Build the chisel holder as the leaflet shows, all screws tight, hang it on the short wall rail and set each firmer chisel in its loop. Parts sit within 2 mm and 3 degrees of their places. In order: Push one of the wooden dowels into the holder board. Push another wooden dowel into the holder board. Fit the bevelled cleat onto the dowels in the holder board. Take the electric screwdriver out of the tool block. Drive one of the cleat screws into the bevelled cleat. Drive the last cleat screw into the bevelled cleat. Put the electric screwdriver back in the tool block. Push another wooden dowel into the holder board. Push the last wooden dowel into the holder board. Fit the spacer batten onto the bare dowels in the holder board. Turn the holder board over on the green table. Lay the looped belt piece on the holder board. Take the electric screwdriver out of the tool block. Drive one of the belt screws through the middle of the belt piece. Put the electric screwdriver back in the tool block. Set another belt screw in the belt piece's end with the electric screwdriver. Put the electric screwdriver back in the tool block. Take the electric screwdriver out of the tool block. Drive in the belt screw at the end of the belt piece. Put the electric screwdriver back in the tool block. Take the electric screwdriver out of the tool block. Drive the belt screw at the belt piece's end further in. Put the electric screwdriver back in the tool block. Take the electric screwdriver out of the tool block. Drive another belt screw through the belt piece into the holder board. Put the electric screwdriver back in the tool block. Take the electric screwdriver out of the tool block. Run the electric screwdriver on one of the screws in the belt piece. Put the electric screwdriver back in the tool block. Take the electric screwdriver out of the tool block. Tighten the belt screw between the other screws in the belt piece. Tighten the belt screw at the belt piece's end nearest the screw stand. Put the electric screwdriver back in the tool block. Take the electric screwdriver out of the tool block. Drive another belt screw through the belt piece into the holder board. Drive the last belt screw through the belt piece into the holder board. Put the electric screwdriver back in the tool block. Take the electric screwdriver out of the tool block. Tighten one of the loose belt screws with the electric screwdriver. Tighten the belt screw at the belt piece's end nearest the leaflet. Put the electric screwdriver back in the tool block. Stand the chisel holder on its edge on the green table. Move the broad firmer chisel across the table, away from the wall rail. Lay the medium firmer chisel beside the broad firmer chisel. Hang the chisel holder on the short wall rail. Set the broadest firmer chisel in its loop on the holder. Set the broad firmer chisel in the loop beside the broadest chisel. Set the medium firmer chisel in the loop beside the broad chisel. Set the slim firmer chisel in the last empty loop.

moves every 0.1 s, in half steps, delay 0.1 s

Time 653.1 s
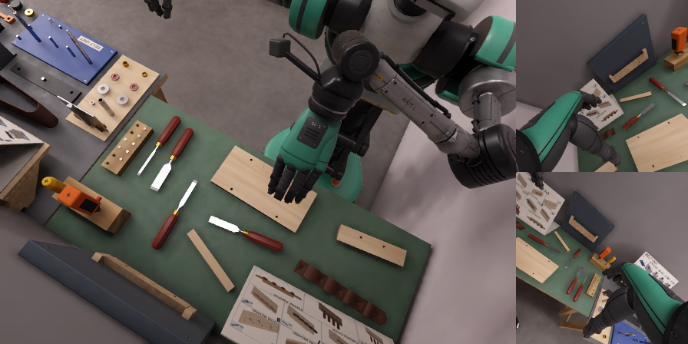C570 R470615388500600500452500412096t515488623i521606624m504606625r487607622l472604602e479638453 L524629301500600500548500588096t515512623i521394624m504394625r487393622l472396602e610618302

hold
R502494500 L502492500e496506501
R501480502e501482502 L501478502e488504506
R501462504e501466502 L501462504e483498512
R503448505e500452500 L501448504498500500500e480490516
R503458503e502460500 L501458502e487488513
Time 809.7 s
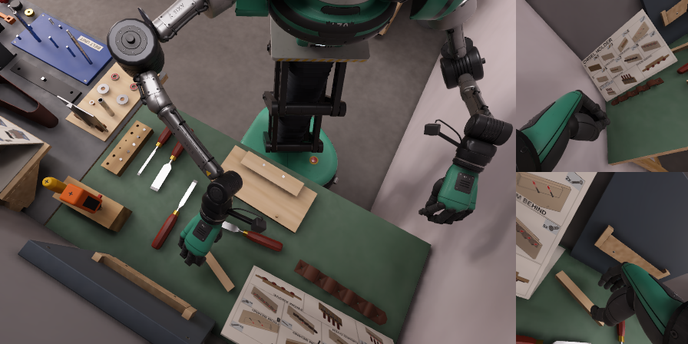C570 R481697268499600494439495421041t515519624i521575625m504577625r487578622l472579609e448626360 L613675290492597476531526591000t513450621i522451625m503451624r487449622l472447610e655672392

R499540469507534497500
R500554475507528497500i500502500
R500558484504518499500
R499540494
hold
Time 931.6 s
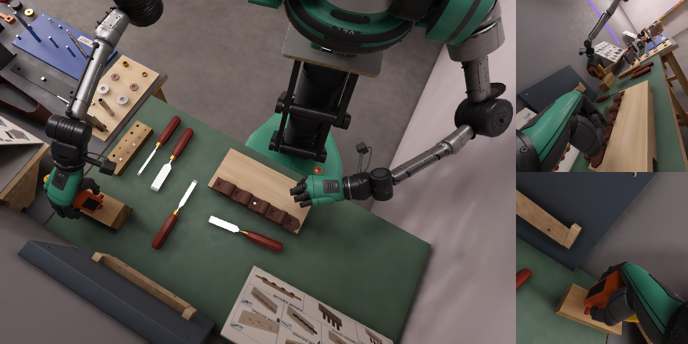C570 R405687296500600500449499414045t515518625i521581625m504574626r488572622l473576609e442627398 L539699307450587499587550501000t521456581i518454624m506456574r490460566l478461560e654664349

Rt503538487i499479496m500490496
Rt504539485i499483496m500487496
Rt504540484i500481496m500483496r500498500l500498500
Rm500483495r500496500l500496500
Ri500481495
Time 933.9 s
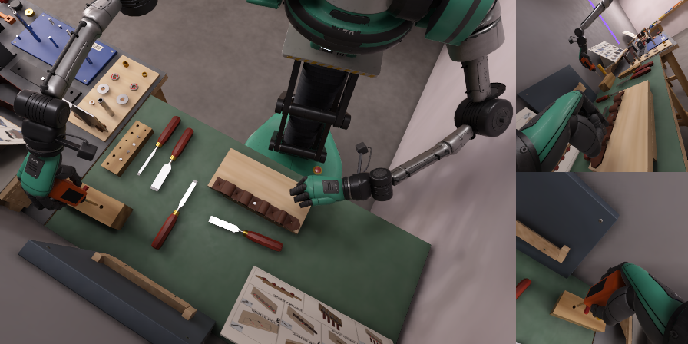C570 R405666296500600500448500414036t516523624i520573625m503573625r487569621l472571609e441621399 L538699307450587499587550501000t521456581i518454624m506456574r490460566l478461560e654664349

R511506585490464506500
R514504583489464504500
R514506581489464504500
R513508577491464504500
R513508577491464504500
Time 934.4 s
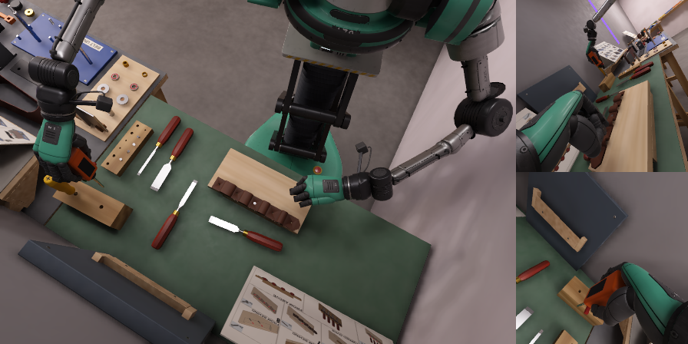C570 R408669315497600491476490404036t516523624i520573625m503573625r487569621l472571609e438619423 L538699307450587499587550501000t521456581i518454624m506456574r490460566l478461560e654664349

R513508579491464504500
R512508581491462504500
R512508581491462502500
R512508581489464502500e521494562
R514506581489464504500
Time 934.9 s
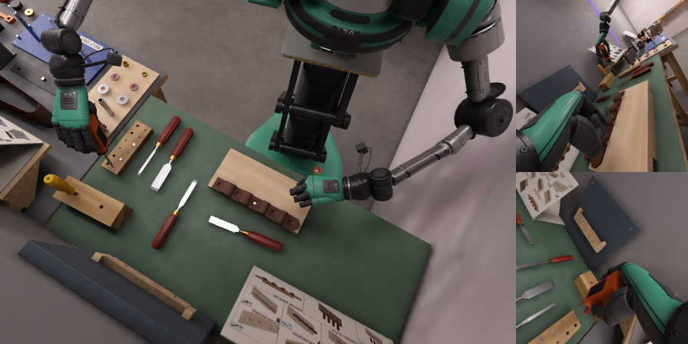C570 R412672334497598482508482402036t516523624i520573625m503573625r487569621l472571609e442613441 L538699307450587499587550501000t521456581i518454624m506456574r490460566l478461560e654664349

R514506581491464504500
R514508581491462504500
R513508579491462504500
R513508579491462504500t500540483m501483494r501497500
R513508579491464504500
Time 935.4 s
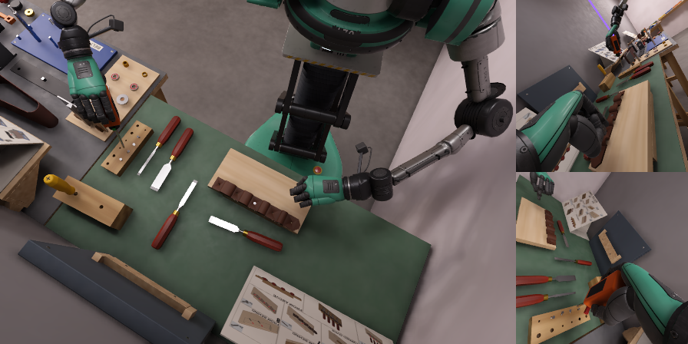C570 R415674354500596472540475412036t516523624i520573625m503573625r487569621l472571609e448614455 L538699307450587499587550501000t521456581i518454624m506456574r490460566l478461560e654664349

R511510576491464502500
R511522560493470503500
R509530539496476501500i500481495m501483494r500495499
R504522519498488501500
R501508504
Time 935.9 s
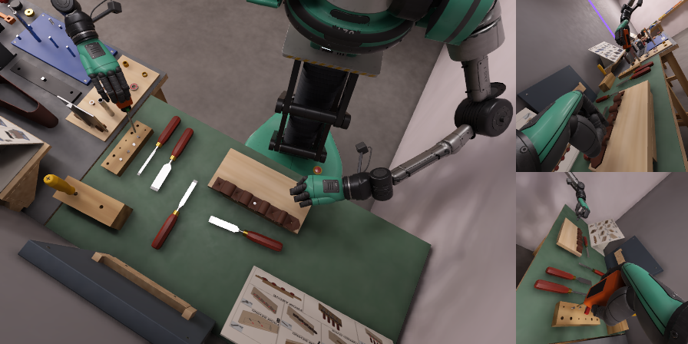C570 R418679371505594466563470429036t515523624i521573625m504573625r487569622l472571609e451616460 L539699307450587499587550501000t521456581i518454624m506456574r490460566l478461560e654664349

hold
hold
hold
R502492482512500501500
R505486462526500502500
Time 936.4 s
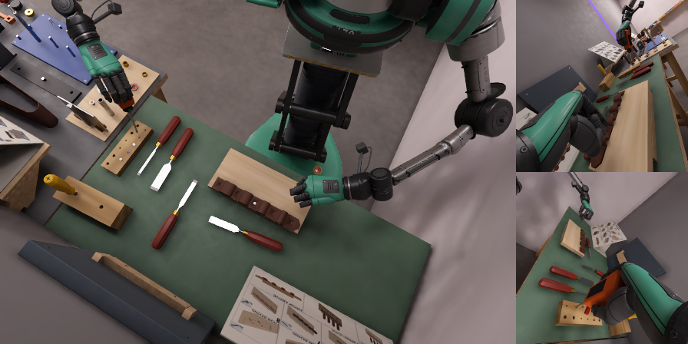C570 R418680371506594466564471429036t515523624i521573625m504573625r487569622l472571609e451616460 L539699307450587499587550501000t521456581i518454624m506456574r490460566l478461560e654664349

R505482450533498501500
R505482450533500501500
R503480451532500503500
R504482456530500503500
R502488472518502502500
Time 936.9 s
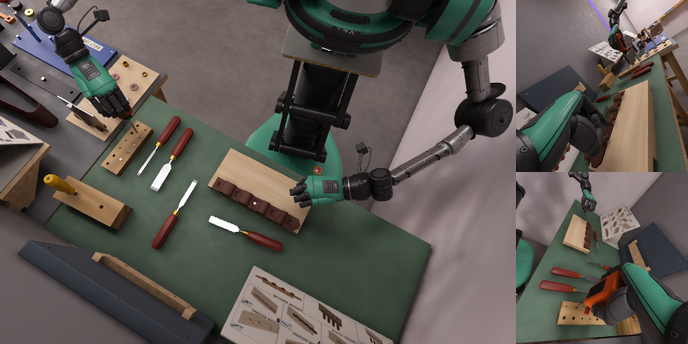C570 R419676360504600495565493425036t514523624i521573625m504573625r487569622l472571609e444614448 L538699307450587499587550501000t521456581i518454624m506456574r490460566l478461560e654664349

hold
hold
hold
hold
hold
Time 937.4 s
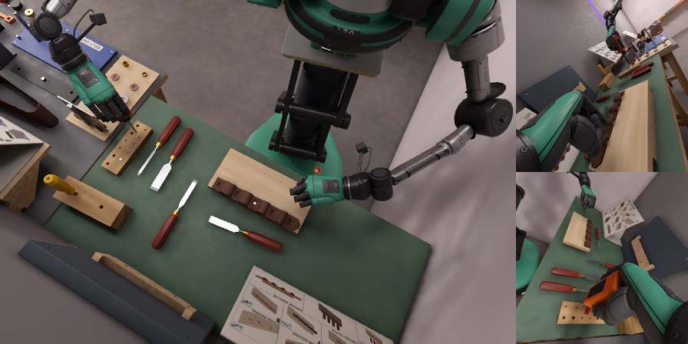C570 R419676358504600500565497424036t514523624i521573625m504573625r487569622l472571609e442614443 L539699307450587499587550501000t521456581i518454624m506456574r490460566l478461560e654664349

R483504494503498488500
R465512490505498477500
R458518488507498471500
R457518490506500473500
R457516490506500473500
